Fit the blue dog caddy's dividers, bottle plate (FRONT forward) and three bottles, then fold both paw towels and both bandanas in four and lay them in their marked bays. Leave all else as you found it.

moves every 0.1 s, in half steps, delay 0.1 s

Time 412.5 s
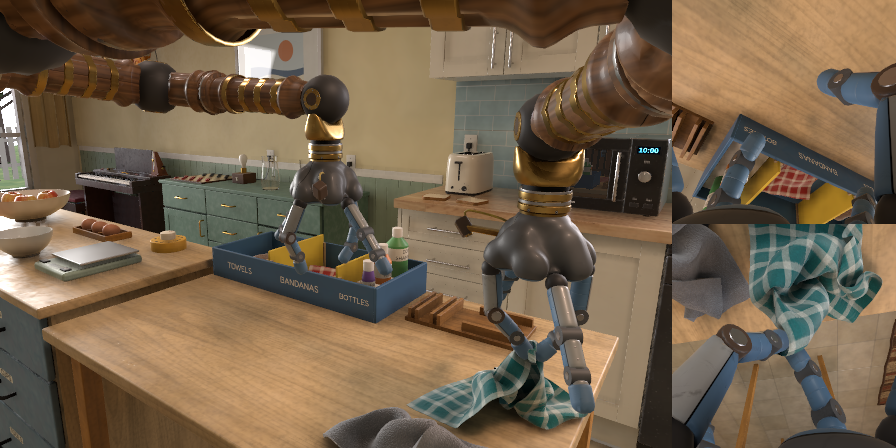C513 R563574397500600500600500496000t500495676i646500658m500514678r354500658e537481298 L498565465500600500426500432072t500552679i646500657m500460679r355500658e406487515

L528512474500490500500t500488500m500512500
L530510473501490498500t500488500m500506500
L530510473501490498500t500488500m500505500
L528512474501490498500t500488500
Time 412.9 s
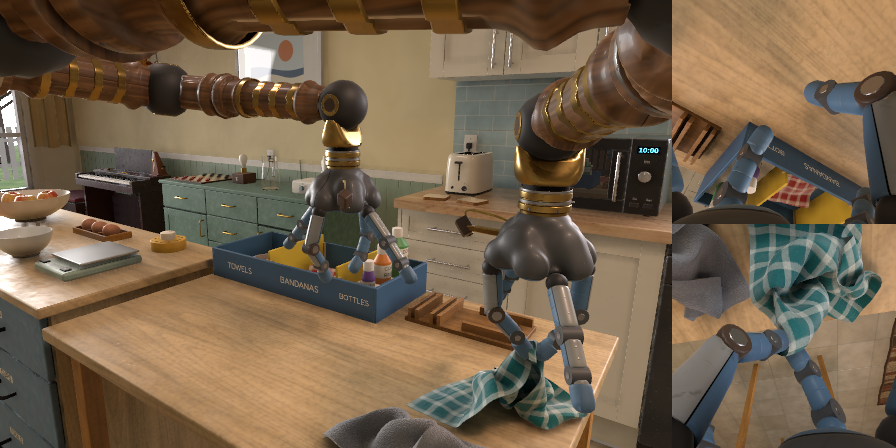C513 R563574397500600500600500496000t500495676i646500658m500514678r354500658e537481298 L505568459499600500432500427046t500536679i646500657m500470679r355500658e413488509

L529512475501490498500t500497498i499500501m500508497r500500499
L529512477501490498500t500490495i495500504m500519491r503500502
L528514474501490498500t500499500i500501500m500501500r499500499e531504469
L528514474498490499500t500493498i498500502m500506497r498500498
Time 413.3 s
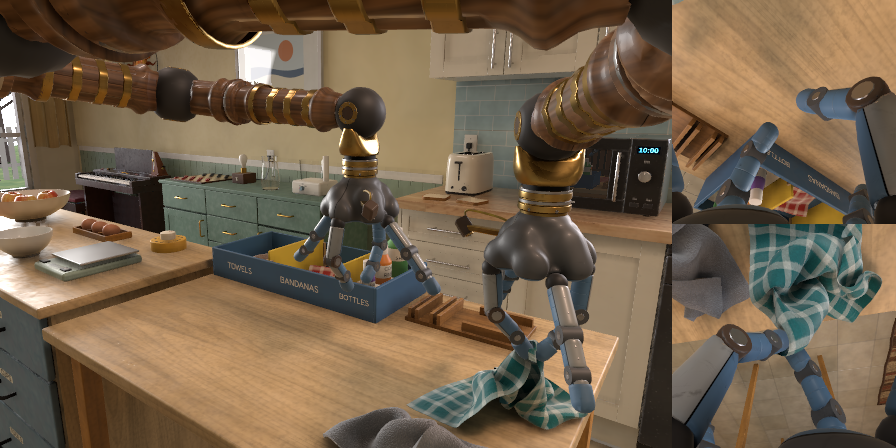C513 R563574397500600500600500496000t500495676i646500658m500514678r354500658e537481298 L512571453500600500438500422024t500527676i643500660m500483674r360500663e420490503

L527514476498492499500t500489496i494500505m500510494r499500499
L527518476501494498500t500500502i501500499m500493503r495500495
L527518476501496498500i503500497r495500496
L527518476501496498500r491500492
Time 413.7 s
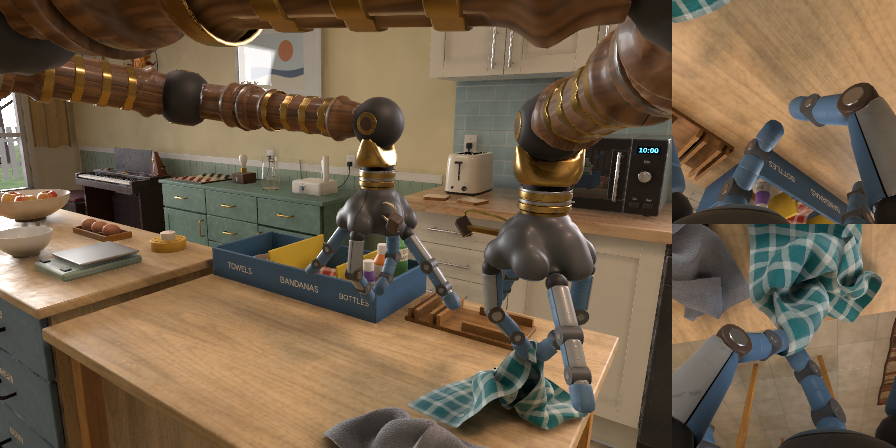C513 R563574397500600500600500496000t500495676i646500658m500514678r354500658e537481298 L519575448499600500442499418026t500525678i643500660m500479677r360500663e426493496

L525520476501494498500
L525522476501494498500r496500496e529508462
L525520478501496498500
L524516479501496498500r497500498
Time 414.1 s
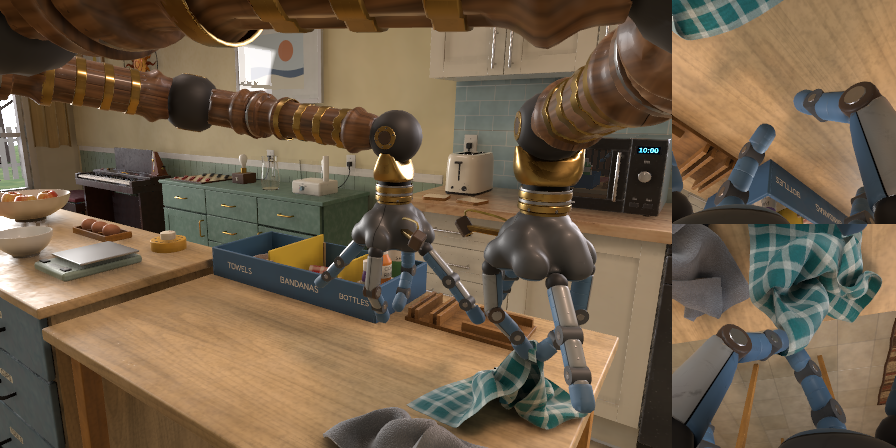C513 R563574397500600500600500496000t500495676i646500658m500514678r354500658e537481298 L525580443500600500445500416034t500527679i646500657m500473679r357500660e432495488

L522516481501496498500r496500496
L516512486501496498500r497500497
L507506489
L501502496
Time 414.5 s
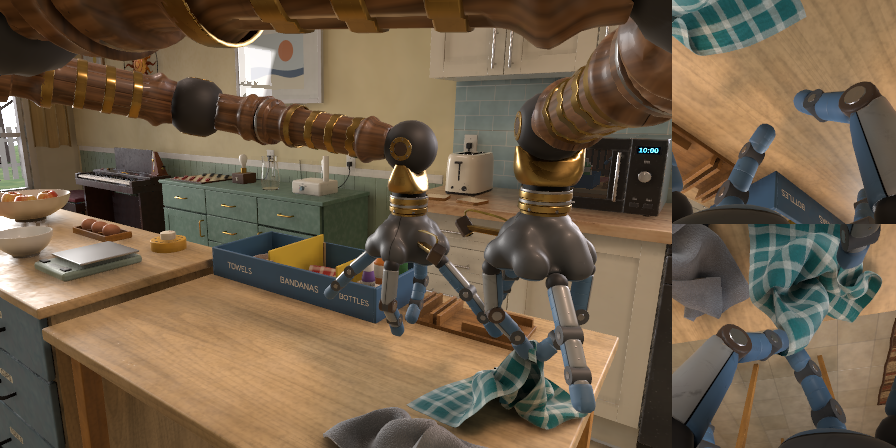C513 R563574397500600500600500496000t500495676i646500658m500514678r354500658e537481298 L529583440500600500448500415034t500527679i646500657m500473679r354500657e435497483

hold
hold
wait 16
L499498498
hold
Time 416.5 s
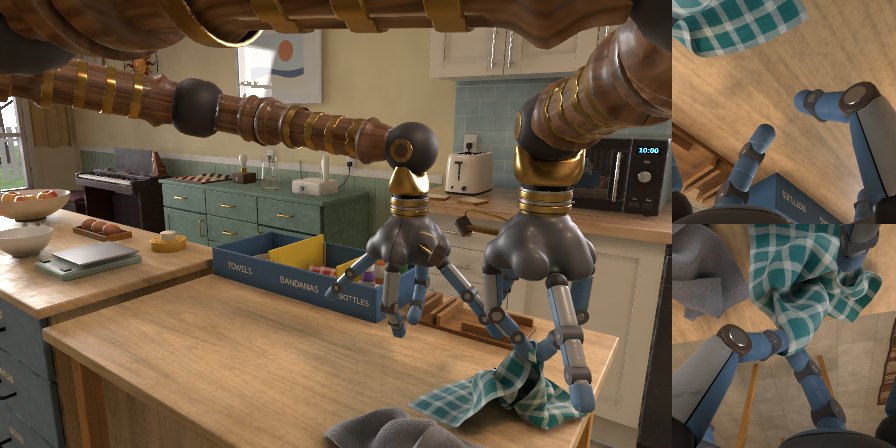C513 R563574397500600500600500496000t500495676i646500658m500514678r354500658e537481298 L529584440500600500448500415034t500527679i646500657m500473679r354500657e435497483

hold
hold
R498498499502500501500 L496498499500502500500
R498498499501500502500 L496498499500508500500
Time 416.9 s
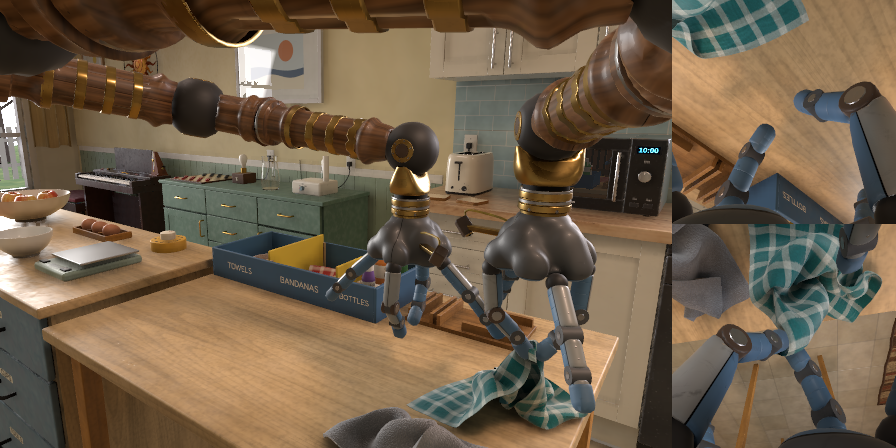C513 R563574397500600500600500496000t500495676i646500658m500514678r354500658e537481298 L530584439500600500447500415034t500527679i646500657m500473679r354500657e435497483

R497498497503498505500 L497498497500518500500
R498498499507496506500 L497498497500524500500
R498498499508496508500 L497498495500530500500
R498496499508496508500 L497498495500536500500e507494489
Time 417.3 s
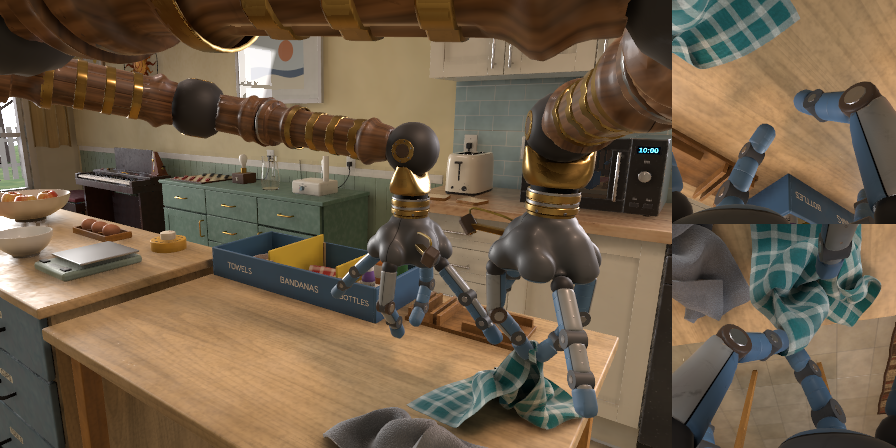C513 R563574397496600504600504498000t500495676i646500658m500514678r354500658e536483296 L530584439500600500436500424034t500527679i646500657m500473679r354500657e435497483

R499496498510496509500 L497498495500536500500
R499498498510498511500 L497498495500536500500
R498500499510498511500 L497498495500536500500
R498498499508496510500 L497498495501536498500
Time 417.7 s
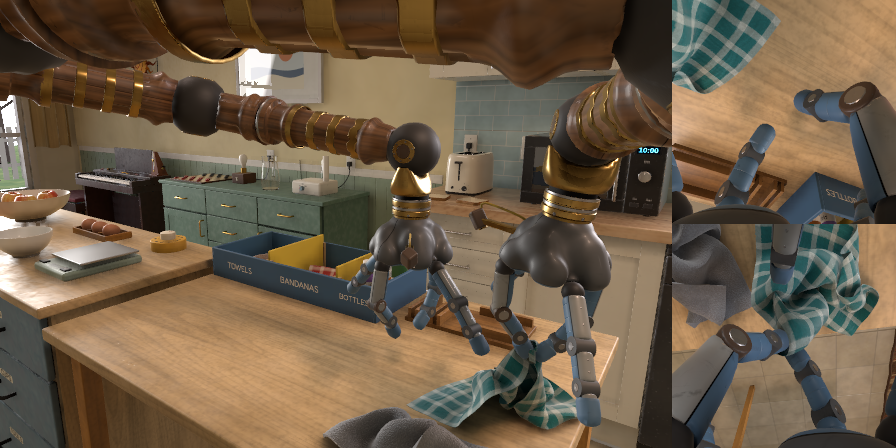C513 R563574397487598511599513501000t500495676i646500658m500514678r354500658e534487293 L530584438500600500415500448034t500527679i646500657m500473679r354500657e436496482

R498498499508496510500 L497498495501536498500e506498491
R498498499510496509500 L497498497500536500500
R499498498508496508500 L497496495500536500500
R497498497508496510500 L495498495500536500500
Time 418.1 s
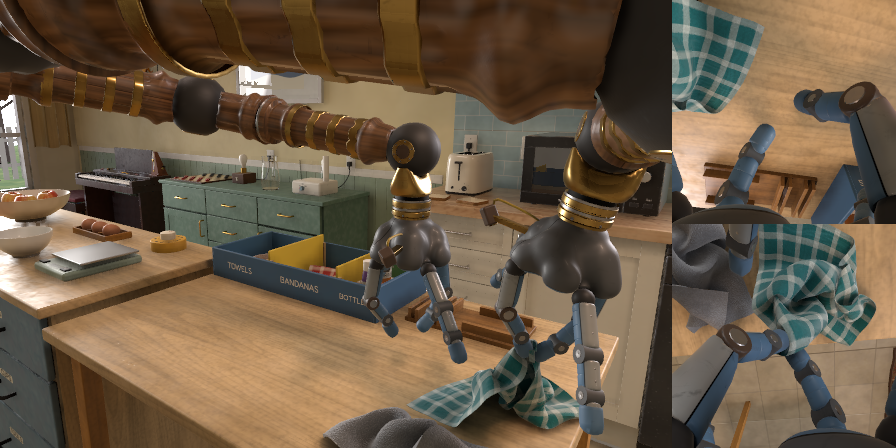C513 R563574397480597517598519505000t500495676i646500658m500513678r354500658e532490292 L530584437500600500405500470034t500527679i646500657m500473679r354500657e436496482

R498498499508496510500 L495498495500536500500e506494491
R498498499510496511500e499518504 L497498495500536500500
R498498499510496511500 L497496495500536500500
R499498498508498508500 L497498495500534500500
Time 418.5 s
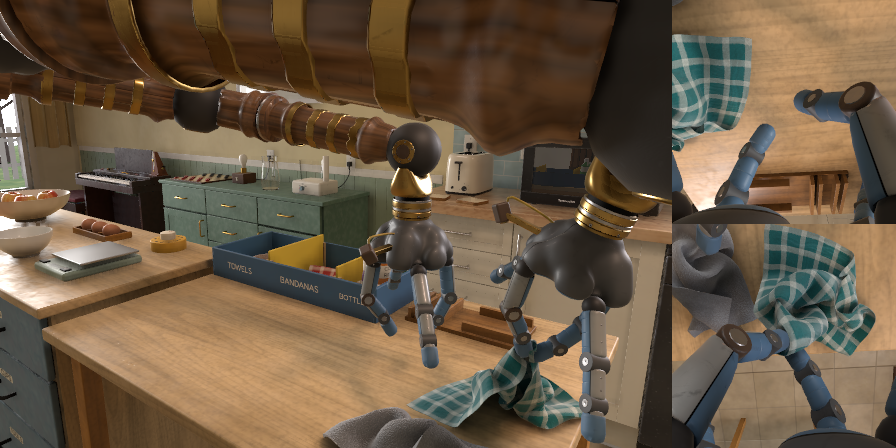C513 R563574397472593522596527510000t500494676i646500658m500513678r354500658e531494291 L530584436500600500400500498034t500527679i646500657m500473679r354500657e436495481

R498498499507498506500 L498500491500534500500
R496498499503498503500 L499502487500536500500
R496498499501498502500 L499504487500536500500
R498498499501498502500 L500506485501536498500
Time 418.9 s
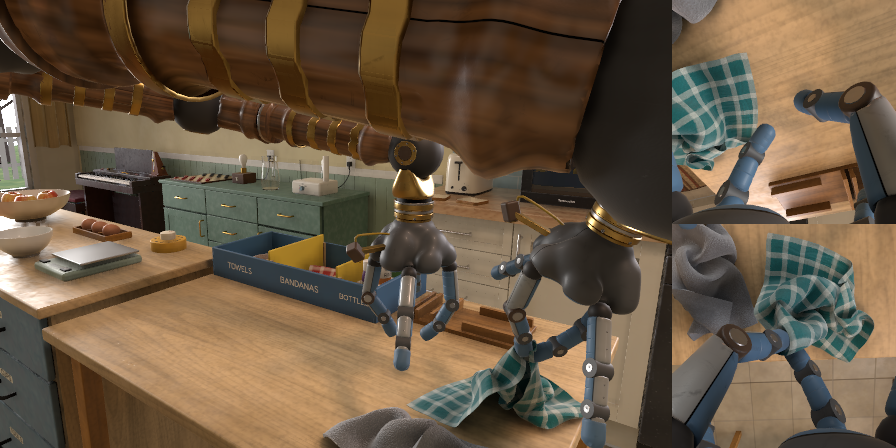C513 R563574397467591525594531513000t500494676i646500658m500513678r354500658e531497291 L530584434500600500404500529034t500527679i646500657m500473679r354500657e437496479

R498498499501498502500 L500504485501536498500e511502482
L500504485500536500500e511500480
R496498499504500501500 L499504487500536500500e511502480
L500506485500536500500e509504480
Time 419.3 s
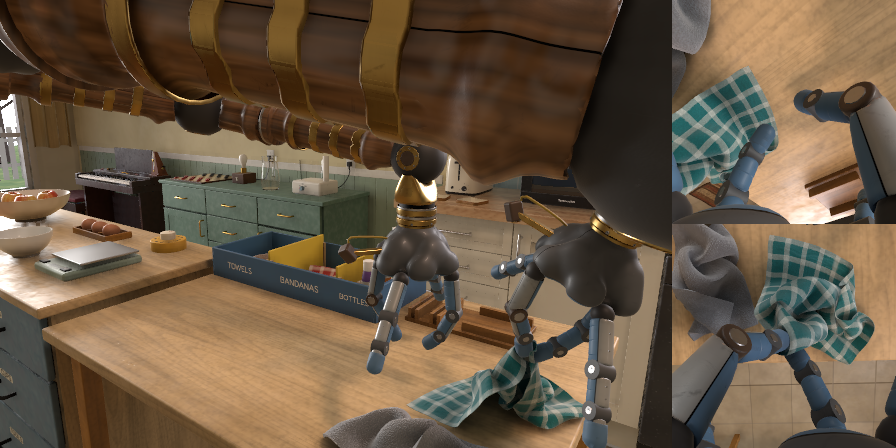C513 R563574397466590526594532514000t500494676i646500658m500513678r354500658e531497291 L531586431500600500414500551034t500527679i646500657m500473679r354500657e438495478

R498498499501498502500 L500504485501536498500e511506480
R498498499501498502500 L500504485501536498500e508502484
L501504488500536500500
R496498499504498501500 L501504488500536500500
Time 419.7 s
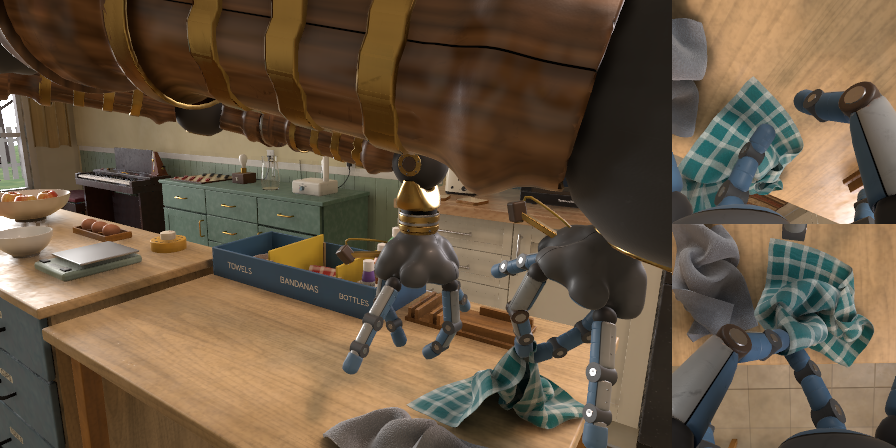C513 R563574397464589527593533515000t500494676i646500658m500513678r354500658e530499291 L531588427500600500435500576034t500527679i646500657m500473679r354500657e440496475

L500504485500536500500
R498498499501500502500 L500506485500536500500
R498496499501500502500 L500506485501536498500
R498498499502498501500 L499506487501534498500e509500482
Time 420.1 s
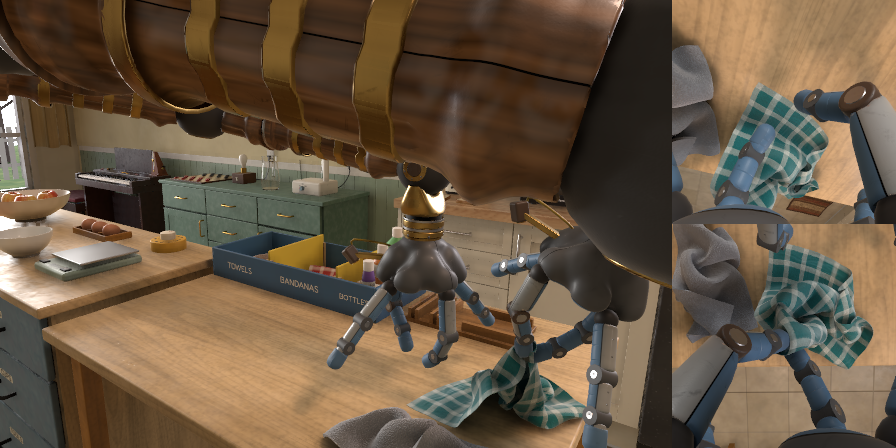C513 R563574397462588529593534517000t500494676i646500658m500513678r354500658e530500291 L532589425500600500455500589034t500527679i646500657m500473679r354500657e441497473

R496498499502498501500 L499504487500534500500
R496498499503498503500 L500502485500536500500
L500504485500532500500
L499504489500526500500
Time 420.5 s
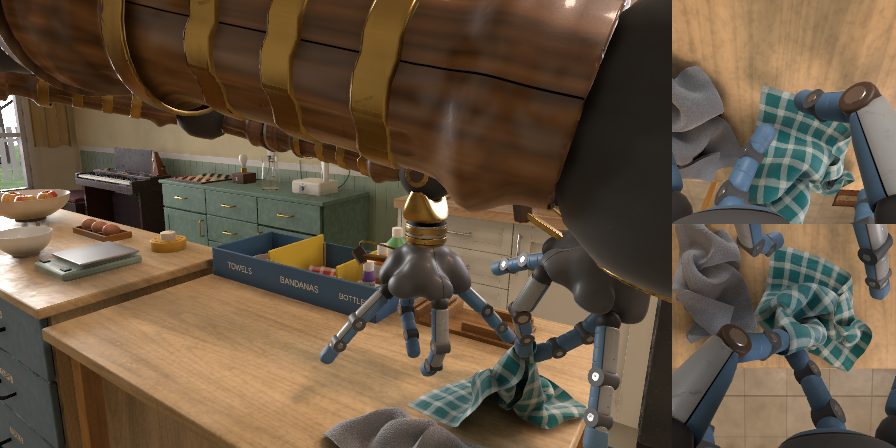C513 R563574397461587530592535519000t500494676i646500658m500513678r354500658e530501291 L533591421500600500483500599034t500527679i646500657m500473679r354500657e442497469

L498502493501520498500
R496498501502500501500 L497500495501512498500
hold
R498498499500500500500
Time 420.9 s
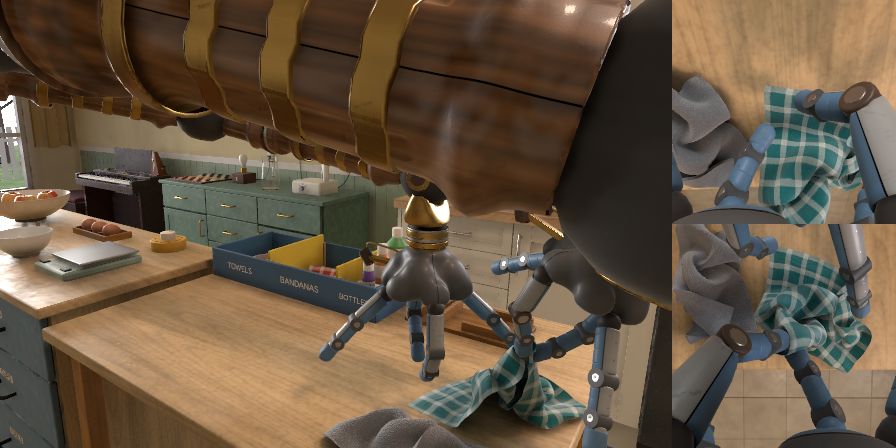C513 R563574397460587531592535519000t500494676i646500658m500513678r354500658e530501291 L533591420500600500494500600034t500527679i646500657m500473679r354500657e442498469

L498498499500500500500
hold
hold
R496496499
hold
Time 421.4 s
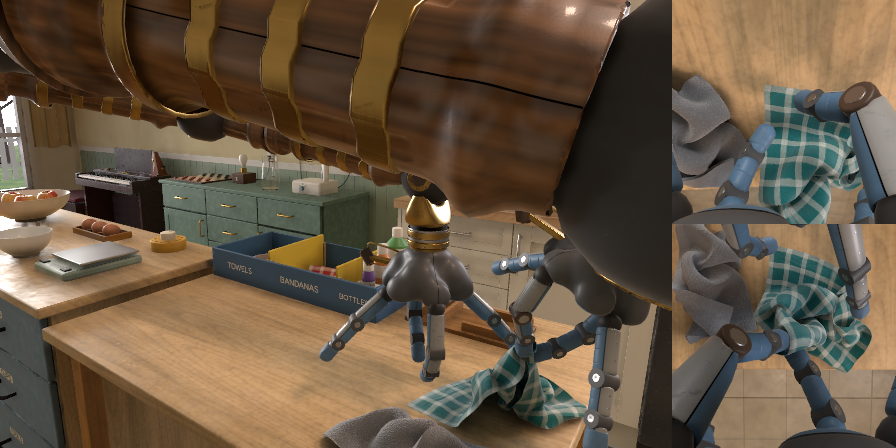C513 R563574397460587530592535519000t500494676i646500658m500513678r354500658e530501291 L533591420500600500494500600034t500527679i646500657m500473679r354500657e442498469

R496496499
R497496497
hold
hold
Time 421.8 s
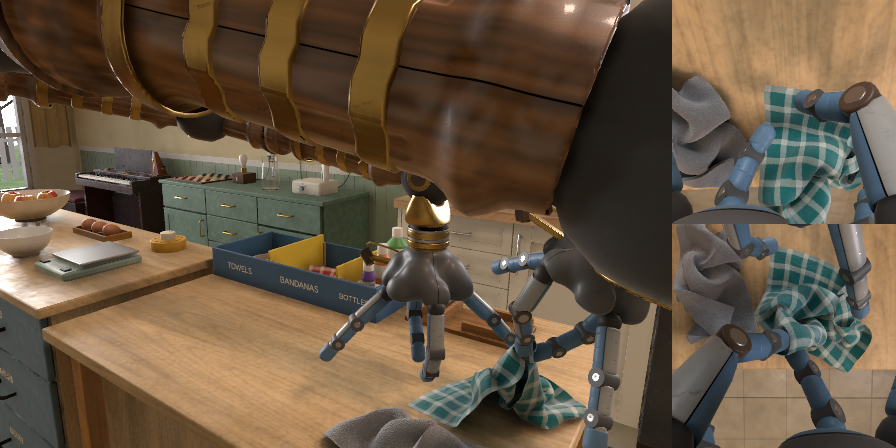C513 R563574397460587530592535519000t500494676i646500658m500513678r354500658e530501291 L533591420500600500494500600034t500527679i646500657m500473679r354500657e442498469

hold
L496500499
L499504498500502500500
L501508496500504500500
L502512492500506500500
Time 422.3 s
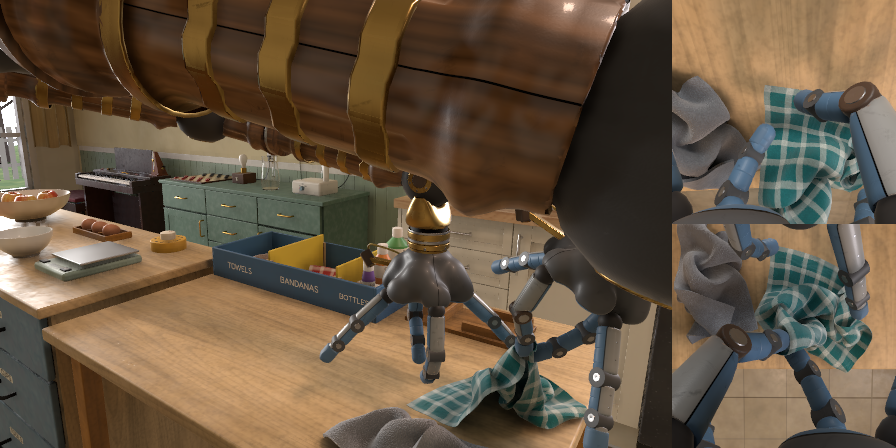C513 R563574397460587530592535519000t500494676i646500658m500513678r354500658e530501291 L533592420500600500495500600034t500527679i646500657m500473679r354500657e443498468

L503518490500508500500
L504520491501508498500
L504520491501508498500
L503520490500506500500e510508470
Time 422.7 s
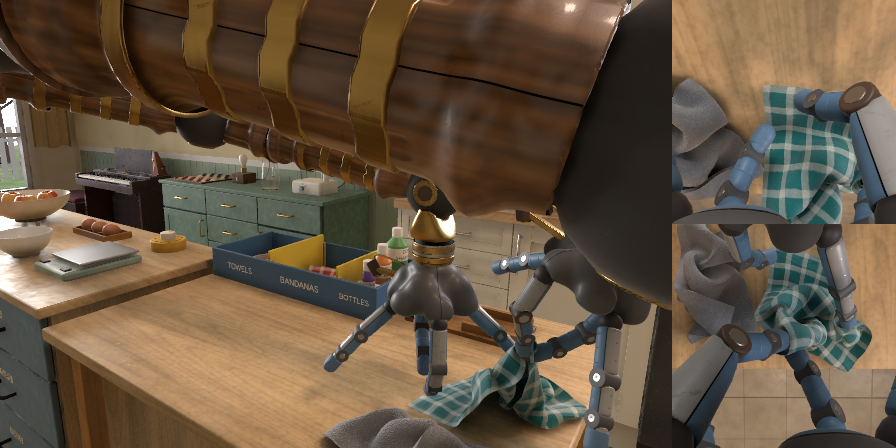C513 R563574397460587530592535519000t500494676i646500658m500513678r354500658e530501291 L535597418500600500501500600034t500527679i646500657m500473679r354500657e444501464

L502518492500506500500
L501514496
L499514498
L498512499
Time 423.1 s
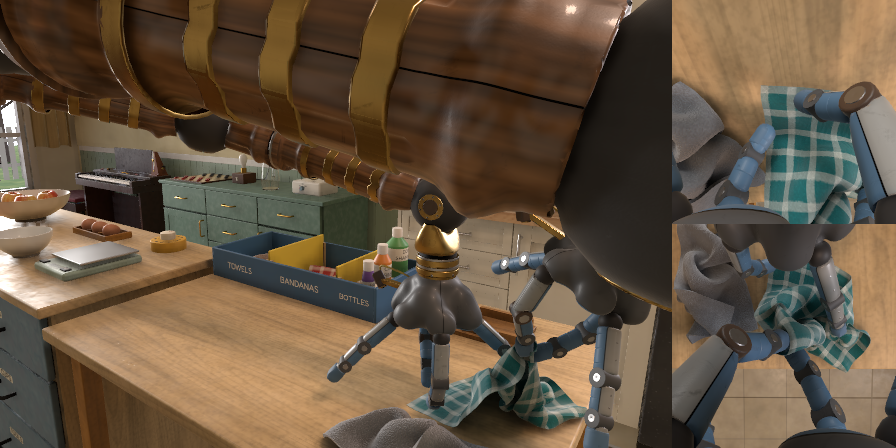C513 R563574397460587530592535519000t500494676i646500658m500513678r354500658e530501291 L536601417500600500504500600034t500527679i646500657m500473679r354500657e445502461

L496508499
L496506499
L496504499
L496502501
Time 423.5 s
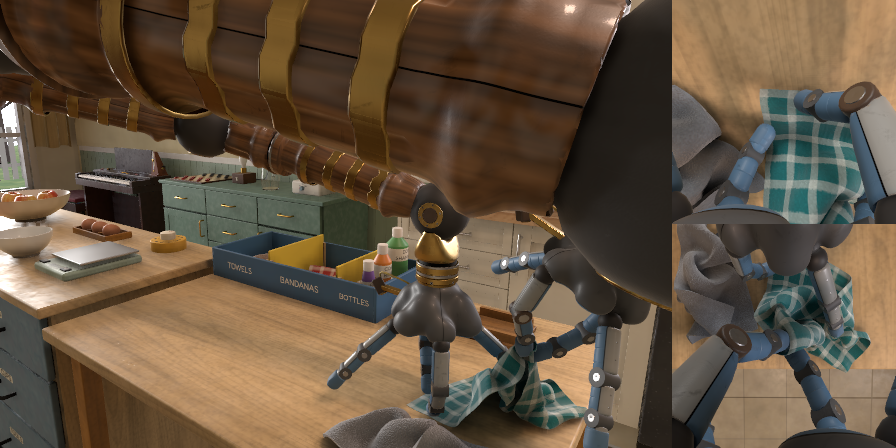C513 R563574397460587530592535519000t500494676i646500658m500513678r354500658e530501291 L536603417500600500504500600034t500527679i646500657m500473679r354500657e444504460

L496502501
L498502499
hold
L496502499
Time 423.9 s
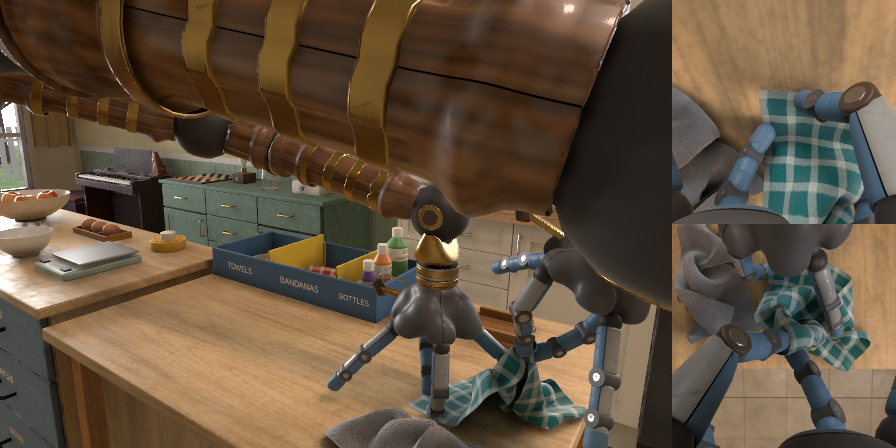C513 R563574397460587530592535519000t500494676i646500658m500513678r354500658e530501291 L536604417500600500504500600034t500527679i646500657m500474679r354500657e445504459

Lt500501500m499499500
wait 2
Lm499498500
Lt500498500m500501500
Lt500496500m500504500
hold
Lt500496501m500504501
Lt500496501m500504501
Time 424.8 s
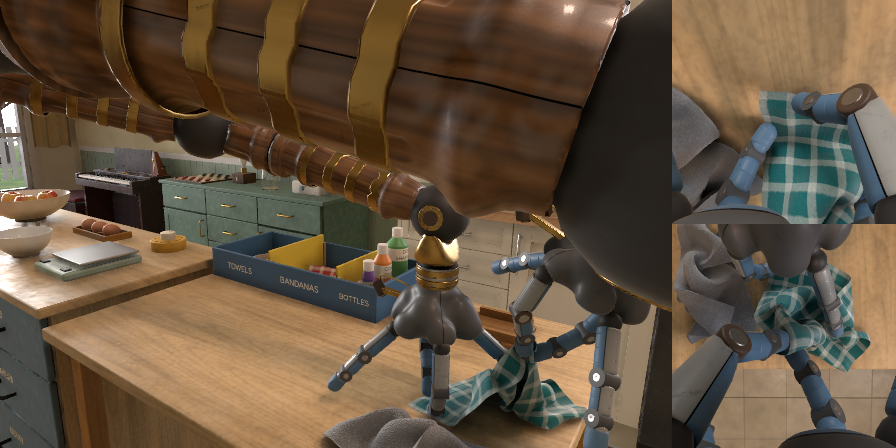C513 R563574397460587530592535519000t500494676i646500658m500513678r354500658e530501291 L536604417500600500504500600027t500523678i646500657m500477678r354500657e445504459

Lt500496500m500504500
Lt500495500m500505500
Lt500495500m500505500
Lt500496500m500504500
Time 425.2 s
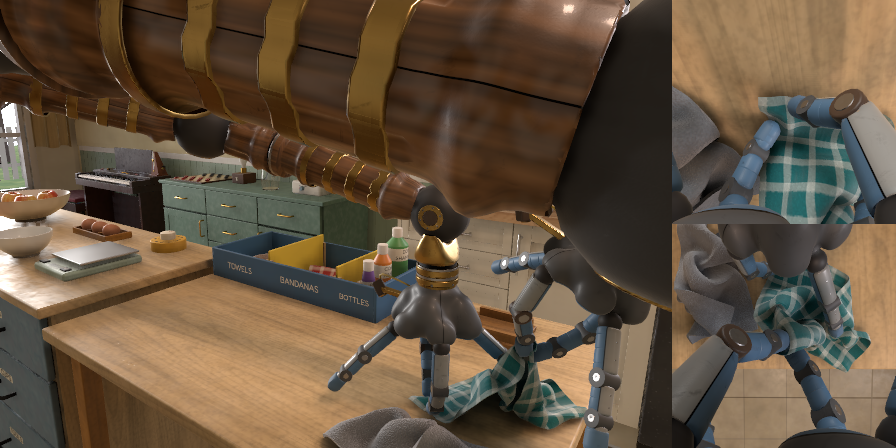C513 R563574397460587530592535519000t500494676i646500658m500513678r354500658e530501291 L536604417500600500504500600015t500517679i646500657m500482679r354500657e445504459

Lt500496500m500504500
Lt500496500m500504500
Lt500496500m500504500
Lt500496500m500504500
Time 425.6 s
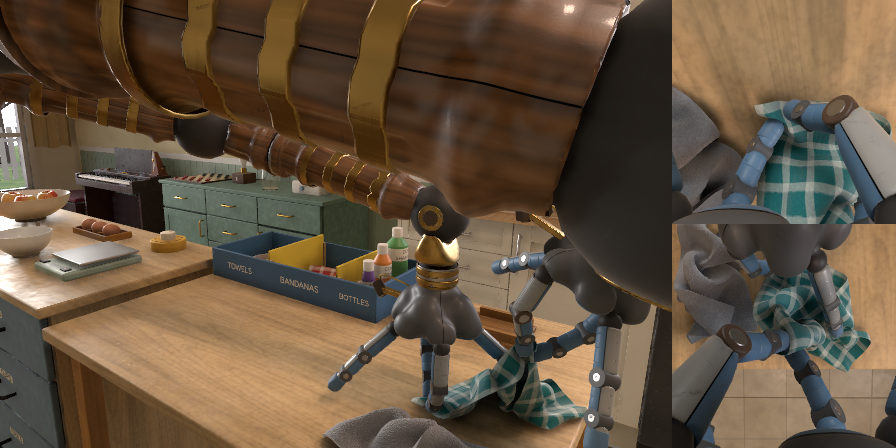C513 R563574397460587530592535519000t500494676i646500658m500513678r354500658e530501291 L536604417500600500504500600004t500511678i646500657m500487678r354500657e445504459

Lt500496500m500504500
Lt500496501m500504501
Lm500505500
Lt500493496i499500501m500509495r501500501
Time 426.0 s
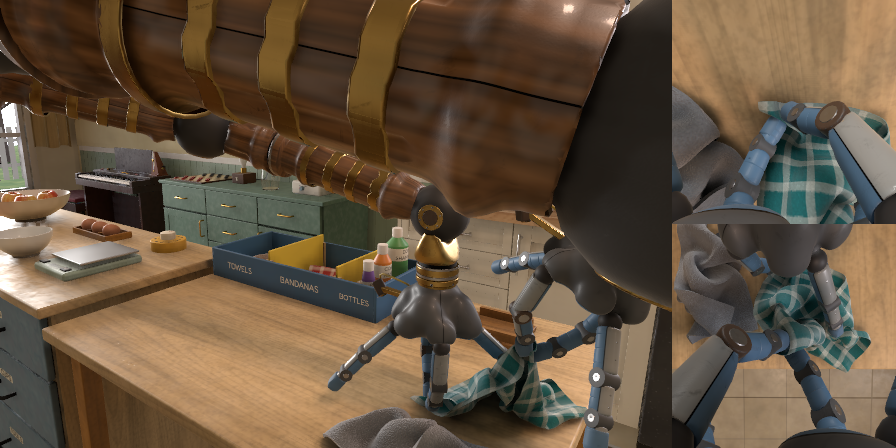C513 R563573397460587530592535519000t500494676i646500658m500513678r354500658e530501291 L536603417500600500504500600000t500509680i646500657m500489680r354500657e445504460

Lt500481488i494500505m500526483r507500506
Lt500471480i492500506m500538470
Lt500469479i492500506m500541468r508500506
Li492500506r508500506
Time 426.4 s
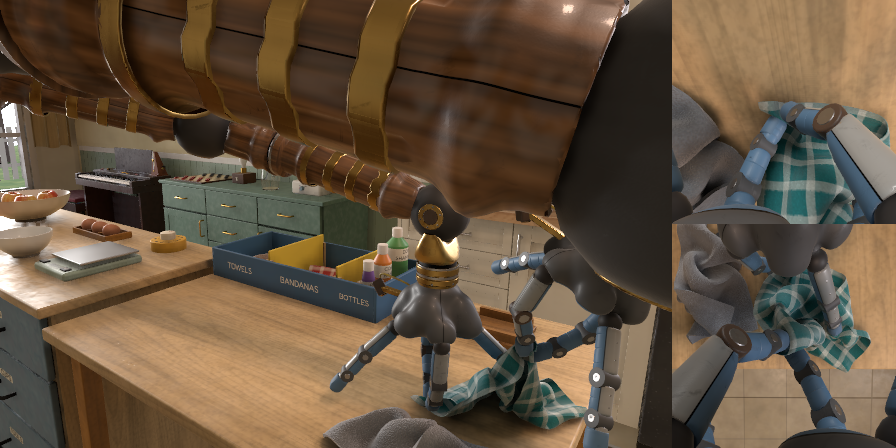C513 R563574397460587530592535519000t500494676i646500658m500513678r354500658e530501291 L536603417500600500504500600000t500508680i640500662m500490680r359500662e445504459

Li492500506r508500506
Li492500505r508500505
Li492500505r508500505
Li492500505r508500505
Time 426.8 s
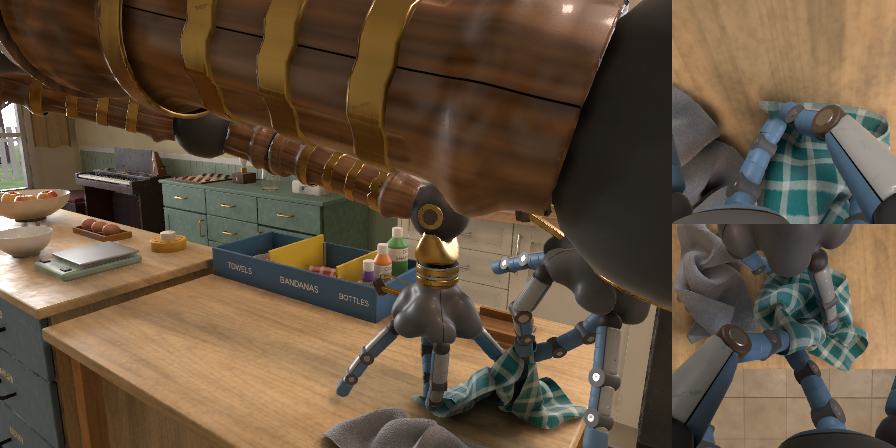C513 R563574397460587530592535519000t500494676i646500658m500513678r354500658e530501291 L536603417500600500504500600000t500508680i630500669m500489680r369500669e445504460

Li492500505r508500505
Li491500505r509500505
Li491500504r509500504
Lr507500503
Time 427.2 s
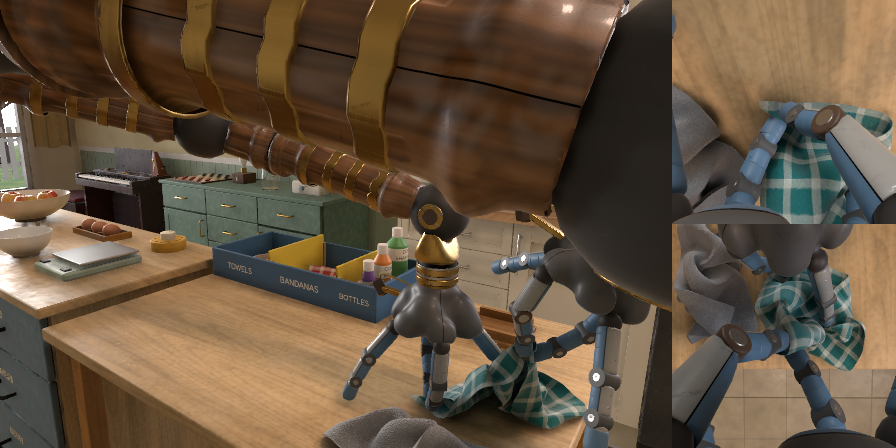C513 R563574397460587530592535519000t500494676i646500658m500513678r354500658e530501291 L536603417500600500504500600000t500508680i621500675m500489680r378500674e444504460

Li496500502r505500502
hold
hold
Lr501500501
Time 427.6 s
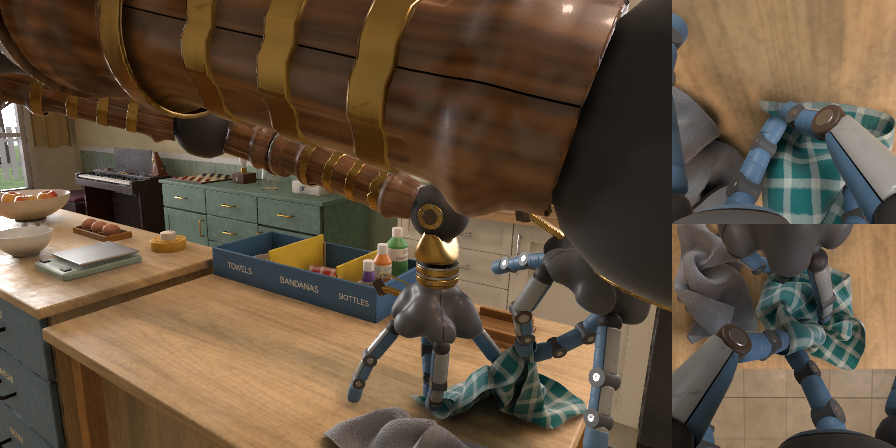C513 R563574397460587530592535519000t500494676i646500658m500513678r354500658e530501291 L536603417500600500504500600000t500508680i616500677m500489680r384500676e445504460

hold
L496502499
L496500501
L494496500
L494490500
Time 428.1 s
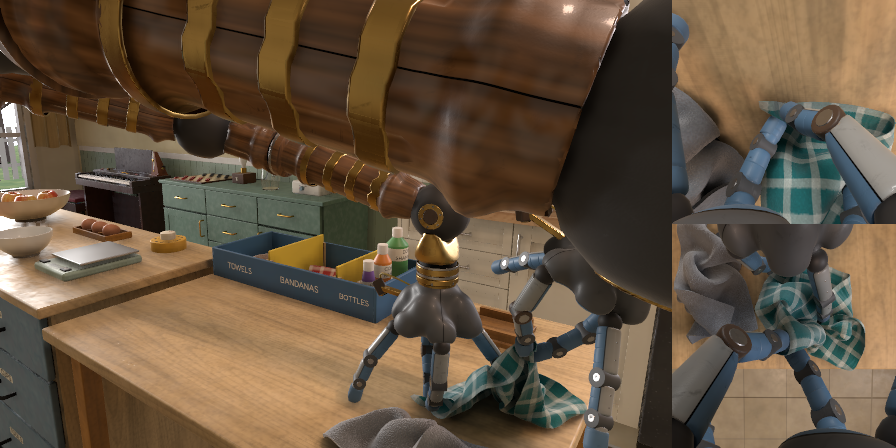C513 R563574397460587530592535519000t500494676i646500658m500513678r354500658e530501291 L536603417500600500504500600000t500508680i615500677m500489680r384500677e444504460

L494484500
L496480501
L496480501
L494482500
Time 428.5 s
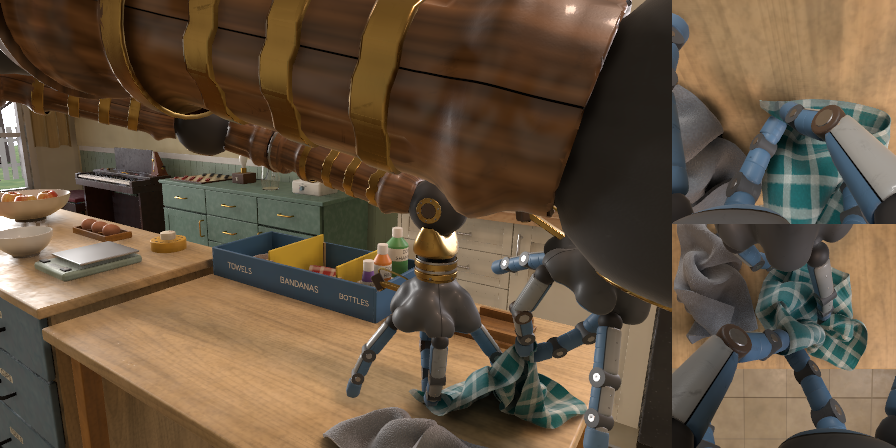C513 R563573397460587530592535519000t500494676i646500658m500513678r354500658e530501291 L536600417500600500504500600000t500508680i615500677m500489680r384500677e444502462

L493482502
L495480505
L492478506500502500500e501488502
L488478505e500484506
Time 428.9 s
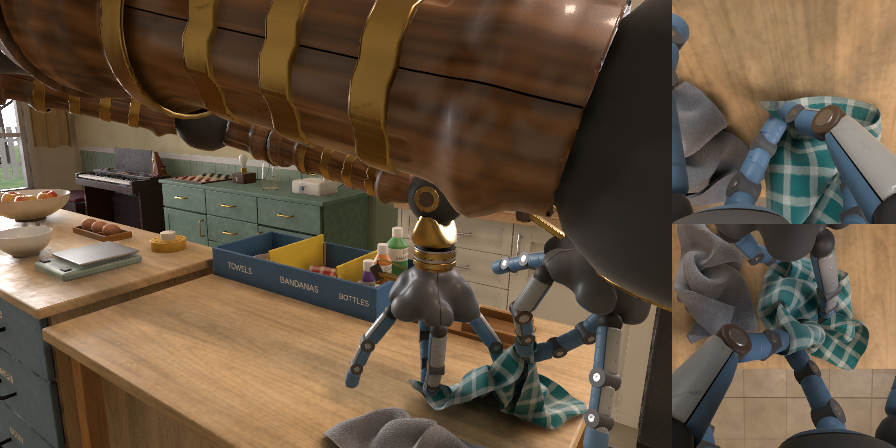C513 R563574397460587530592535519000t500494676i646500658m500513678r354500658e530501291 L535597418500600500504500600000t500508680i615500677m500489680r384500677e444500464

L485476509500504500500
L482474514
L481474516500504500500
L484474514498504499500
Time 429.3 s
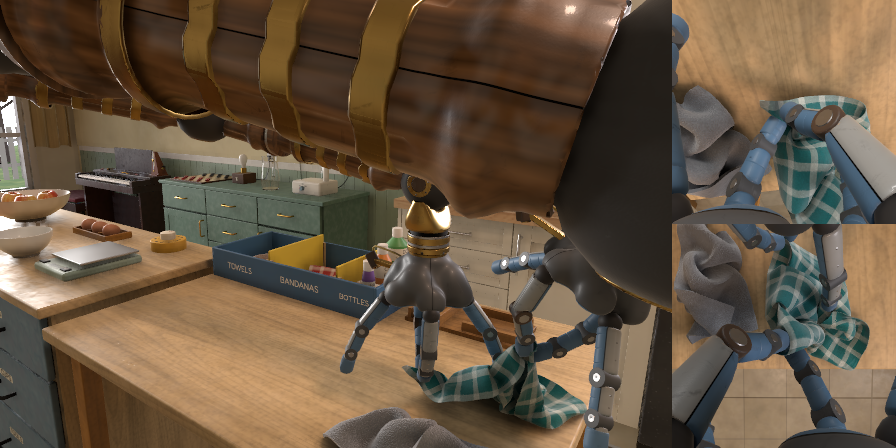C513 R563574397460587530592535519000t500494676i646500658m500513678r354500658e530501291 L532592420500600500506500600000t500508680i615500677m500489680r384500677e442497470

L484474514499504502500
L482474514499504502500
L482474514500504500500
L484474514500504500500
